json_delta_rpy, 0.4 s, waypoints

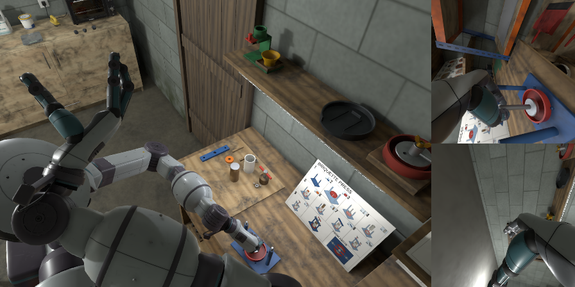R 231 -14 1047, 1 80 60, 100 2 -5, 119, tips 21 -14 152, 30 130 154, 6 130 155. L 650 -113 141, 66 13 -74, -21 98 -1, 0, tips 22 -42 153, 25 -71 155, 9 -55 79. Base. Camera 249 -516 1331, 31 61 -73, 89 -46 -1

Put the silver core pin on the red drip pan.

{"right": {"position": {"x": -0.5, "y": 0.2, "z": 0.3}, "thumb": {"thumb_x": -0.1, "thumb_y": 0.1, "thumb_z": 0.0}}, "left": {"position": {"x": 1.5, "y": -3.2, "z": -7.5}, "rotation": {"roll": -1.4, "pitch": -0.3, "yaw": 0.0}, "thumb": {"thumb_x": 1.7, "thumb_y": -12.7, "thumb_z": -3.9}, "index": {"index_x": 1.4, "index_y": 12.0, "index_z": -3.7}, "middle": {"middle_x": 0.0, "middle_y": 0.5, "middle_z": 0.6}}, "base": {"forward": 0.1, "left": 0.1, "turn_left": 0.0}}
